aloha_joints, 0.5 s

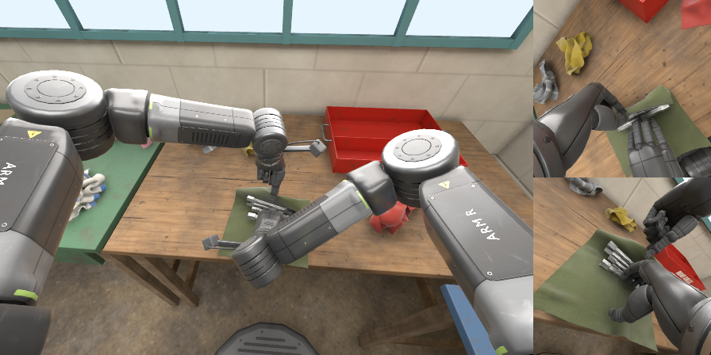R joints 87 2 -120 114 -145 96 -48, 377 28 822, 17 -3 -98, 98 -14 17, 64, tips 15 8 125, 21 88 125, 4 88 125, -13 85 122, -27 87 109. L joints 100 17 -109 93 84 -68 72, 456 12 896, -41 4 -91, -91 9 41, 0, tips 14 -42 125, 16 -55 126, 6 -45 62, -10 -43 56, -22 -42 51. Torso joints 291. Base. Head 4 46. Camera 93 6 1379, 66 5 -75, 7 -100 0
[1.743, 0.296, -1.908, 1.618, 1.462, -1.188, 1.259, 0.00, 0.014, -0.042, 0.125, 0.016, -0.055, 0.126, 0.006, -0.045, 0.062, -0.010, -0.043, 0.056, -0.022, -0.042, 0.051, 1.516, 0.033, -2.096, 1.991, -2.539, 1.676, -0.836, 0.67, 0.015, 0.008, 0.125, 0.021, 0.088, 0.125, 0.004, 0.088, 0.125, -0.013, 0.085, 0.122, -0.027, 0.087, 0.109, 0.291, 0.000, 0.000, 0.000, 0.070, 0.804]

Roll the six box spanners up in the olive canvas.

[1.743, 0.295, -1.907, 1.615, 1.463, -1.189, 1.257, 0.00, 0.021, -0.084, 0.100, 0.025, -0.016, 0.101, 0.006, -0.045, 0.063, -0.010, -0.043, 0.056, -0.021, -0.041, 0.051, 1.508, 0.028, -2.104, 1.987, -2.546, 1.676, -0.829, 0.78, 0.017, -0.002, 0.123, 0.021, 0.087, 0.125, 0.004, 0.089, 0.125, -0.013, 0.085, 0.122, -0.027, 0.087, 0.109, 0.291, 0.000, 0.000, 0.000, 0.072, 0.804]
